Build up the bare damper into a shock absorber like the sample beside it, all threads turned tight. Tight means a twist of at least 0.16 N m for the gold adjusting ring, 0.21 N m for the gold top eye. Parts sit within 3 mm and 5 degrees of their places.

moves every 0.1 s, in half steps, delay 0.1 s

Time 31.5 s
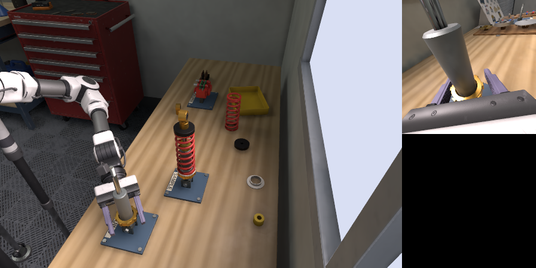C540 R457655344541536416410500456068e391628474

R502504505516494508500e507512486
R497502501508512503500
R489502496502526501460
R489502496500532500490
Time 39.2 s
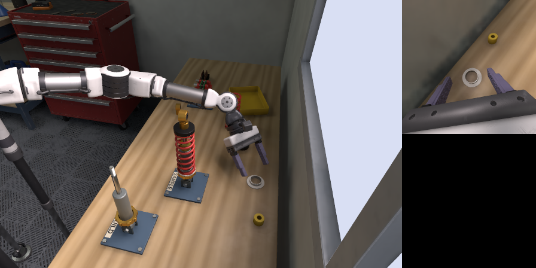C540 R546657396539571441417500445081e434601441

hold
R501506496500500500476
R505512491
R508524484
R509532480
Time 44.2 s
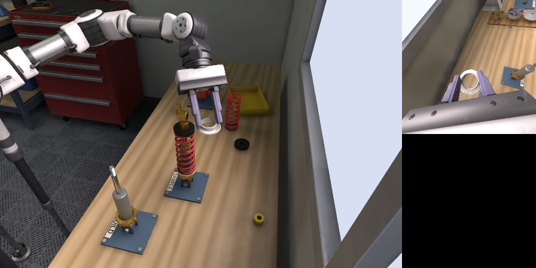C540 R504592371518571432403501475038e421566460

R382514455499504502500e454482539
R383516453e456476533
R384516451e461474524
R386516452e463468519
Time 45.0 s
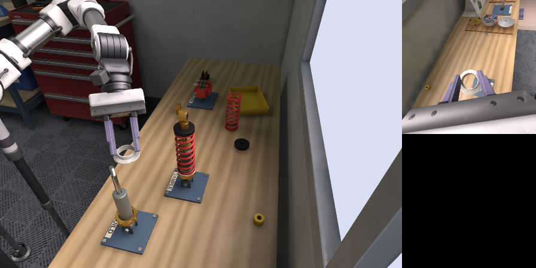C540 R458597352516571431403500477038e404553471

R467506486e501510504
R483502494e501508503
Re502504501
R500500500
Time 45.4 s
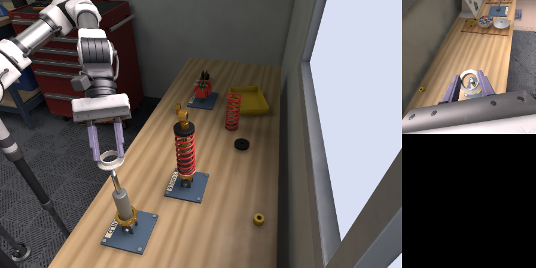C540 R454598350516570431403500478038e403554472

hold
hold
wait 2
R501504498
R499512496
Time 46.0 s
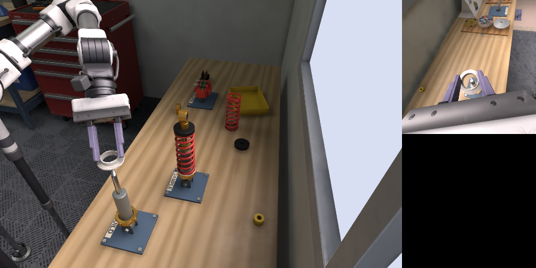C540 R454598350516570431403500478038e404554472

R498528493
R498546493
R499566496
R499578497
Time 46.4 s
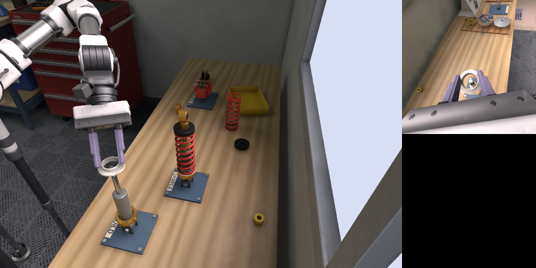C540 R454604349516570431403500478038e405555471

R498576499
R497568501
R499550502
R499536502
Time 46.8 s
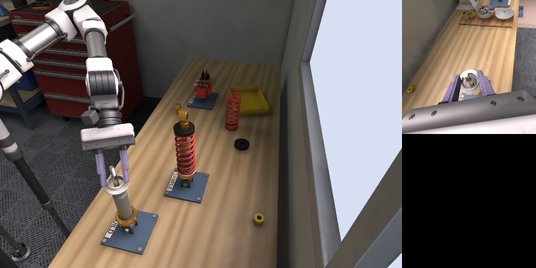C540 R454618349516570431403500478038e408558470

R500528500
R500530500
R500538500
R499550502502500501500
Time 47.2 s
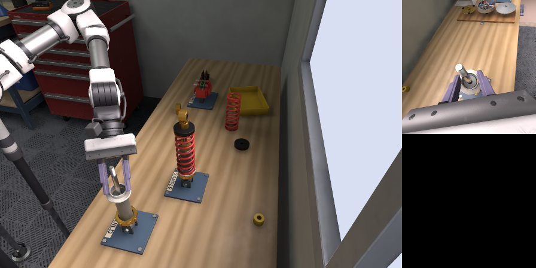C540 R454625349516570431403500478038e409560470

R500560500
R500566500
R499562502
R497552501
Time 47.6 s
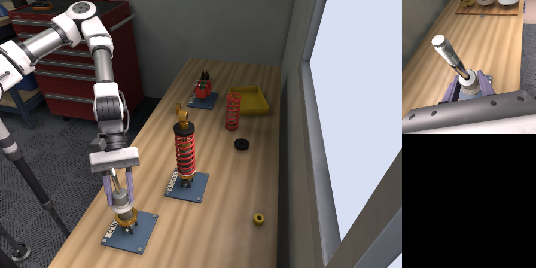C540 R454637349516571431403500478038e413563468

R499536502
R498524499
R498514499
R498508499
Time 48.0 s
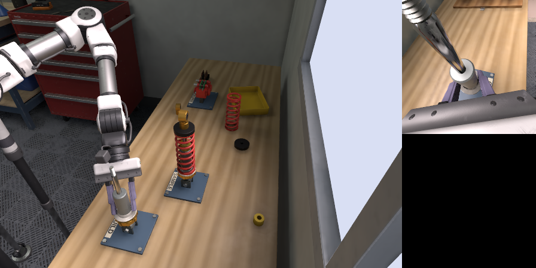C540 R454645349516571431403500477038e415566467

hold
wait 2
R499500502500500500512
hold
hold
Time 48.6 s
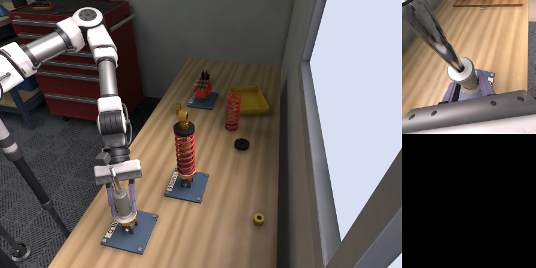C540 R454646349516571431403501477038e416567466

hold
hold
hold
R499498504500500500538
R497496514
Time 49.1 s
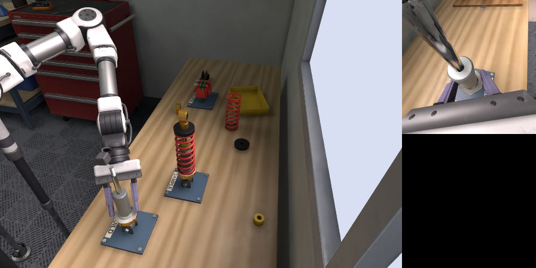C540 R454646349516571431403500477050e415567467

R494486523500498500500
R493472525500492500500
R495454519500486500500e465464519
R496436511499478502500e465472519
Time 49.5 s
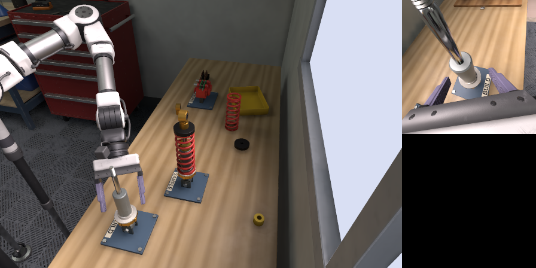C540 R453643353518571432403501475088e411564470

R502418494499468502500e476472508
R507402475500460500500e495470492
R521402461501456498500e522496480
R537408458500456500500e538496465
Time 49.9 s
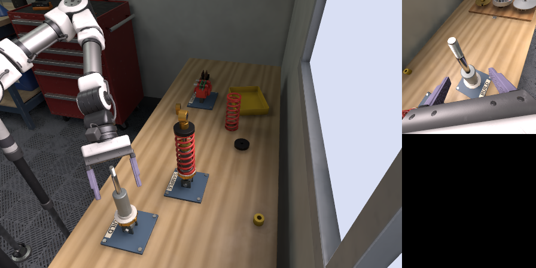C540 R453625351534571438412500453088e408558470

R561422462500460500472e547490453
R580436467500464500500e554508451
R599452474500468500500e554514451
R615466482500472500500e547502447
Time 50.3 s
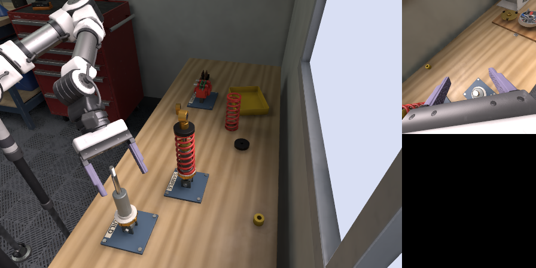C540 R464611345548571448426500433087e416557463

R624472486501474498500
R628474487501476498500
R630474488501476498500
R630476488501476498500
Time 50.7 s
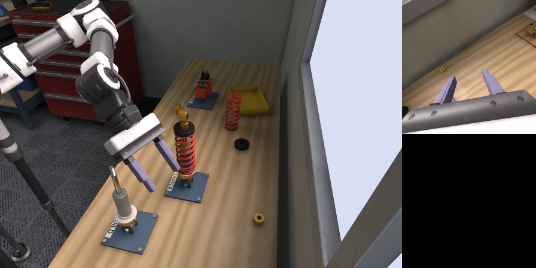C540 R488604341556571458440500420060e425557452

R628476487501474498500
R626480488501474498500
R617492494499472497500
R604512500499470497500
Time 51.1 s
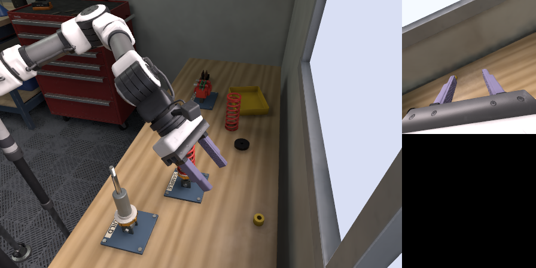C540 R513599339563571469455500411060e433558437

R586538510501466498500
R568564518501460498500
R552590527501456498500
R538610535501454498500e518540457
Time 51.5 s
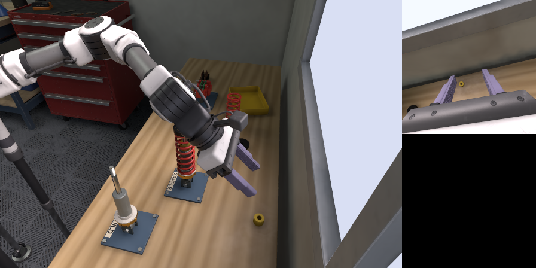C540 R532608341569571487482500402060e440564421

R528622540500452500500
R525624541500452500500
R522622538500452500500
R523618536501454498500
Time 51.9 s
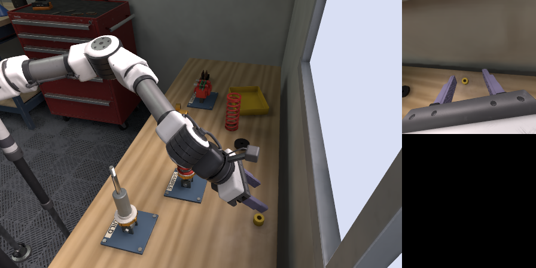C540 R538629347570571507511500401060e443572414

R520606533501458498500
R515588529501464498500
R511566521500474500500
R508544514500482500500
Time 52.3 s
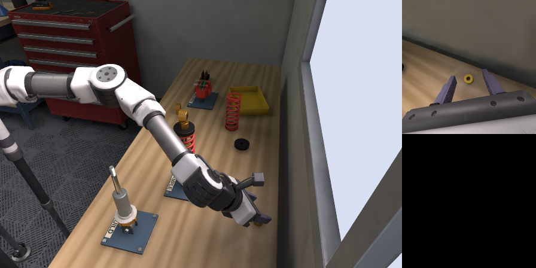C540 R542651354565571528540500408060e444586403

R504526508500490500500
R501510503
hold
hold
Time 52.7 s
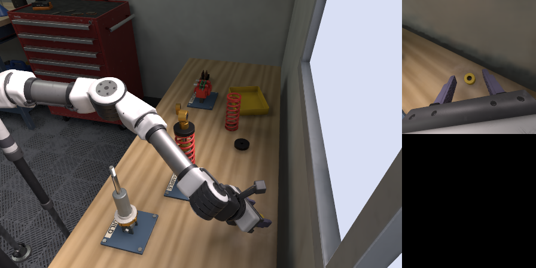C540 R543657356562571533547500412060e444591398

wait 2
R503506503500500500488
R507514505
R510526508
R512532507
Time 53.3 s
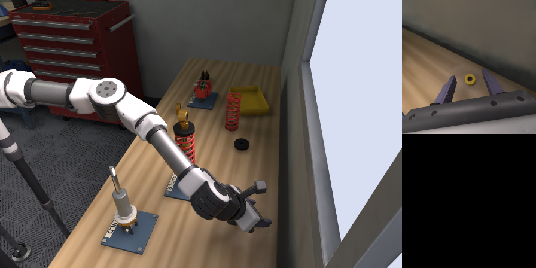C540 R543659357562571533547500412060e444592397

R510532508
R507528505
R503520503
R502512501
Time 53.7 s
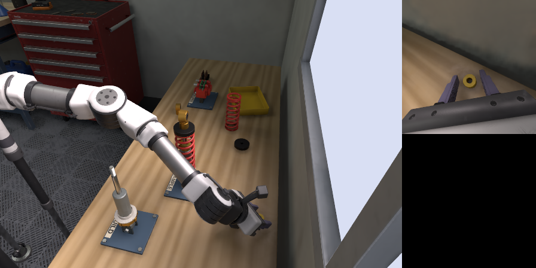C540 R545665358562571533547500412048e443597395

hold
hold
hold
R500500500500500500460
R500500500500500500460
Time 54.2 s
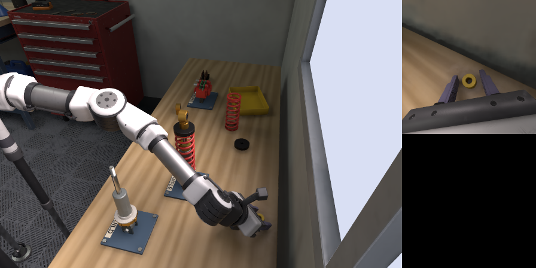C540 R546666358562571533547500412048e443597394

R500500500500500500460
R500500500500500500460
R500500500500500500470
hold
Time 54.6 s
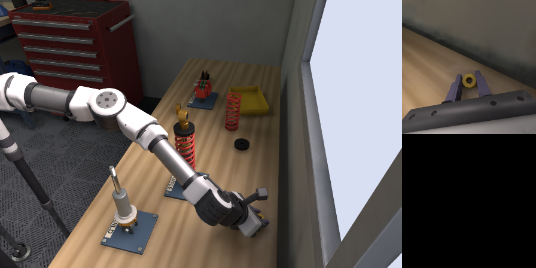C540 R546667358562571533547500412029e443597394

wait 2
R500492500
R496482499
R489468496500504500500
R479456492500508500500
R466440488500512500500
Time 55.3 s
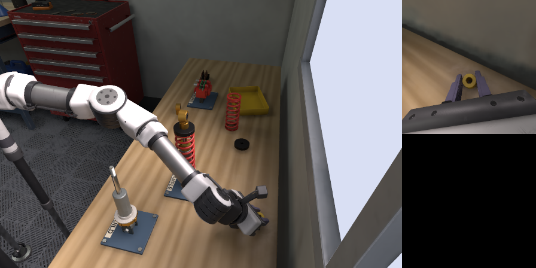C540 R545663358562571533546500411029e444595397

R451430482500516500500
R438422477502522501500
R430420475501526503500e491422567
R424418475499530502500e486422567
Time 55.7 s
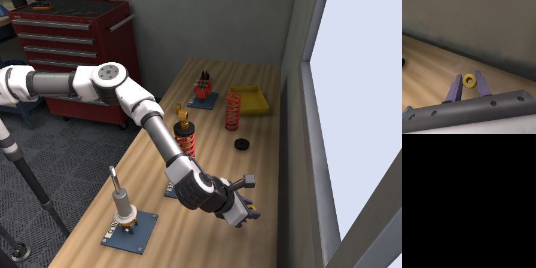C540 R534647354567570524534500406029e444580412

R423420476499532502500e482430568
R423420483499536502500
R422424491499540502500
R420428503499546502500
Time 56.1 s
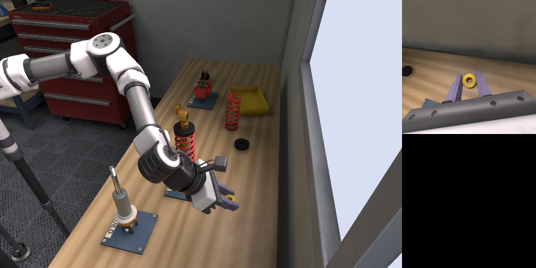C540 R521633350570570510514500401029e441569423

R421428512500552500500
R421430518500556500500
R420432520499558502500e437486609
R420432522499558502500e431496607
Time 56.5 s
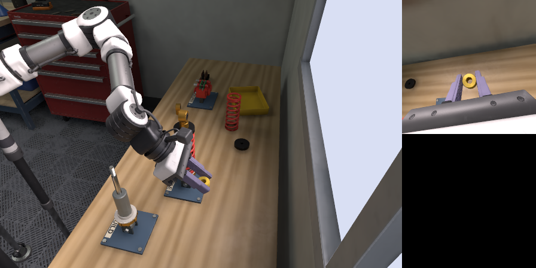C540 R505618351570570486480500402029e431558442

R420432522499558502500e428498597
R417438519500560500500e427492584
R414448513499560502500
R409460510497560501500
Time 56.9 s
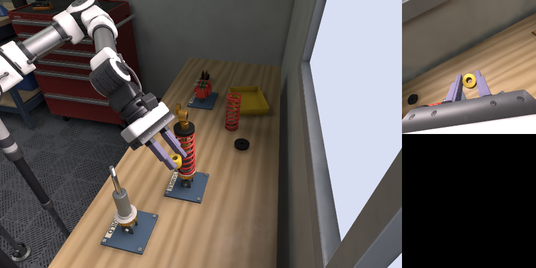C540 R488605356558571460443501418029e417557462

R404472506497560501500
R400484500498560499500
R401492496497556501500
R415496494499550502500
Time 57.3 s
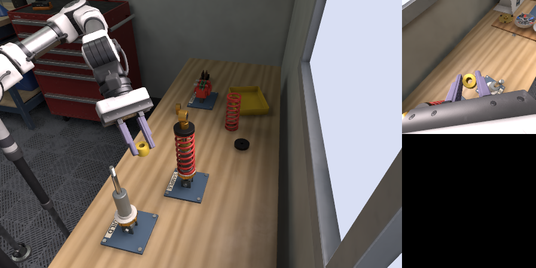C540 R466599357535571438412501452029e405566475

R431498496499540502500
R450500497500530500500
R467500497500518500500
R484500498499510502500
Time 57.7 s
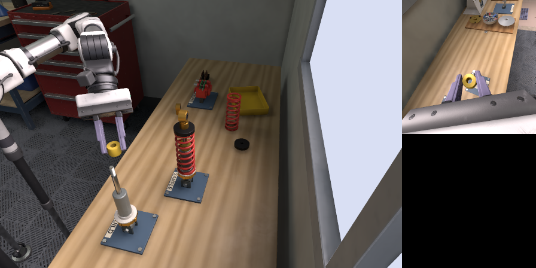C540 R454599357519571432404501474029e404573477

hold
hold
hold
hold
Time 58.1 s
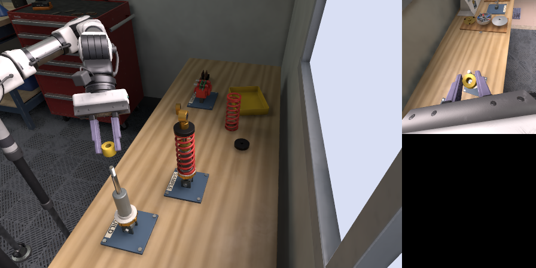C540 R452599357516571431402500478029e404574477

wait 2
R503500492
R504502482
R507504470
R509506465
R509508469
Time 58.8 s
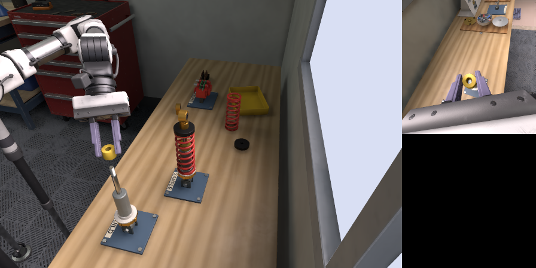C540 R453599353515571431402500478029e407573475

R506512479
R502518490
R499522497
R500528500
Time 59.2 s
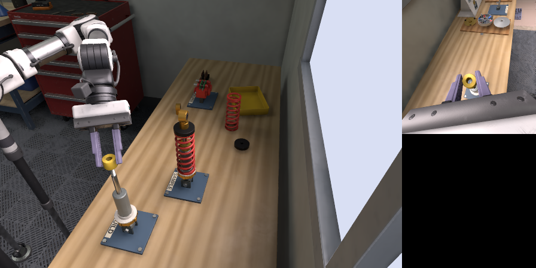C540 R454602349516571431403500478029e411572472

R500530500
R500534500
R499534502
R499540502
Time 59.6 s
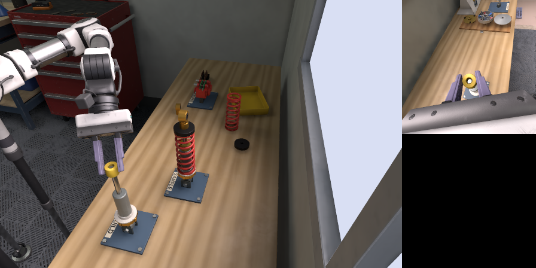C540 R454608349516571431402500478029e411575473

R500546500
R500554500
R498554499
R498546499
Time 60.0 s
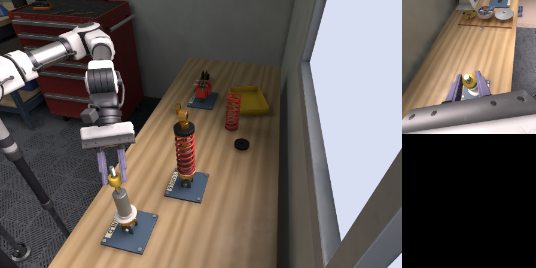C540 R454617349516571431403500478029e411579473

R500532500
R500520500
R500510500
R500504500
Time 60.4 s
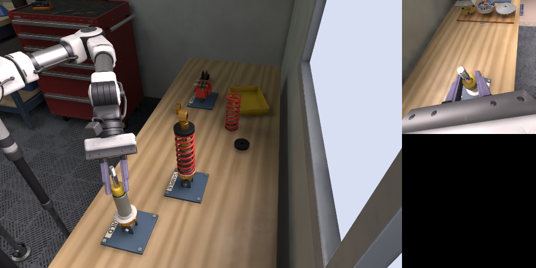C540 R454624349516571431403500478029e411582473

hold
hold
R500500500500500500512
hold
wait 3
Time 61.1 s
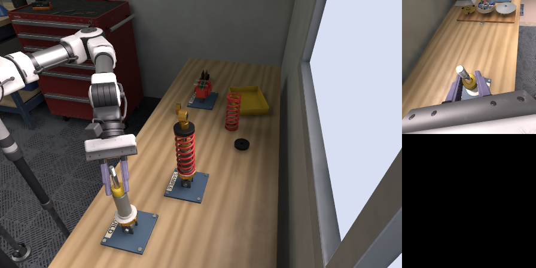C540 R454625349516571431403500478038e411583473

hold
R500500506500500500540
R496496516500500500540
R496492535500498500537
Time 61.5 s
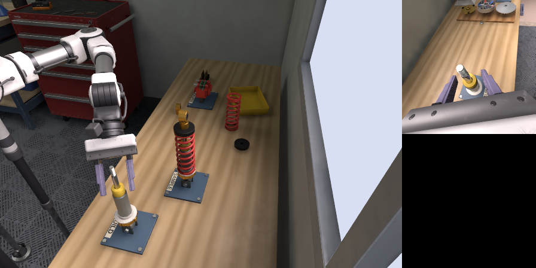C540 R454625349516571431403500478062e410583473

R499490555500496500500
R507490579500492500500
R518492598500486500500
R529494613500482500500
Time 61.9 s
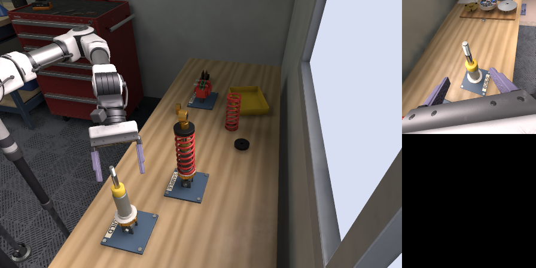C540 R454623362519571432404500474091e401583480

R539498621500478500500
R546500625500474500500
R548502626500472500500
R553502624500474500500
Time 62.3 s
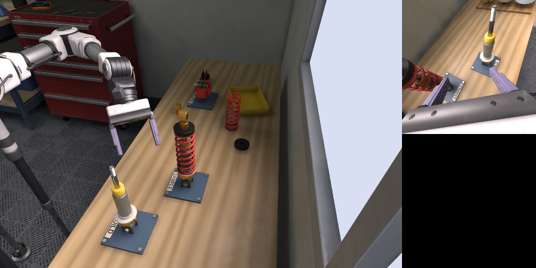C540 R462622387530570435409500458091e383586488

R558502621502476501500
R565502615502476501500
R573502610501478498500
R583500600500482500500
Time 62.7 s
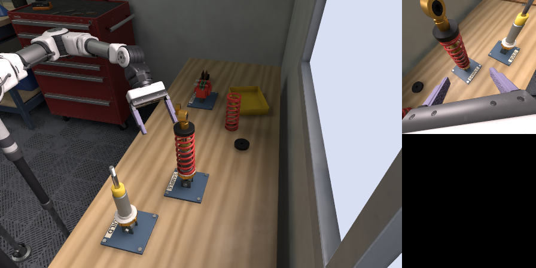C540 R474622411540571442418500443091e373588491

R592498593502484501500
R600496588503486499500
R605496585501488498500
R606496583501488498500
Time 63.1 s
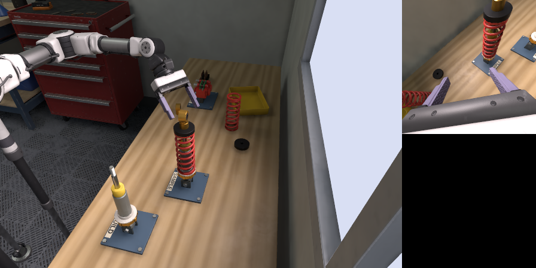C540 R493622430546571446424500435091e378589490

R606498583502488501500
R606496583503488499500
R608496582501488498500
R602500582501488498500
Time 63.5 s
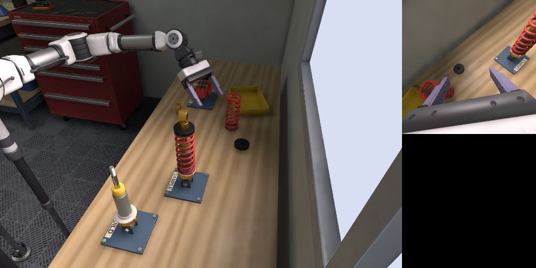C540 R514621447550571450429500430091e393590485

R589508582503488499500
R573514575503490499500
R553516564503492499500
R535518549500494500500
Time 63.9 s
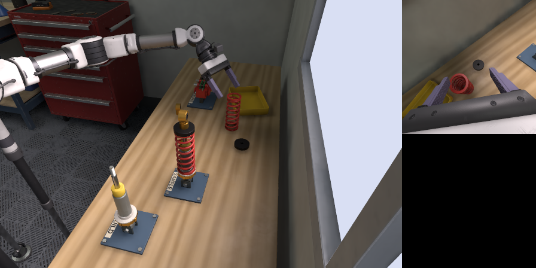C540 R530623463553571453434500425091e409589475

R519518535
R508514520
R504506508503498499500
hold
